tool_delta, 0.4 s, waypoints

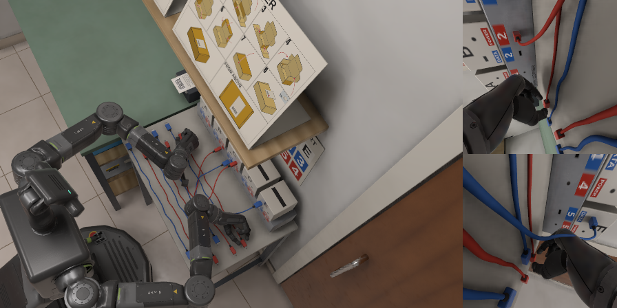R 167 1523 354, 43 52 -74, 87 0 50, 10, tips 15 29 124, 16 65 125, 7 43 74, -10 40 66, -22 39 59. L -71 1523 763, -41 57 71, -86 0 -50, 10, tips 15 -29 124, 15 -65 125, 7 -44 74, -10 -40 66, -21 -39 59. Base. Camera 1544, 8 91 41, 100 -8 0

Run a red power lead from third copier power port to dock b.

R509499506500499500500i500500500m500500499r500500500l500500500 L509501506500499500501t500500500i500500500m500500500r500500500l500500500 B500500500
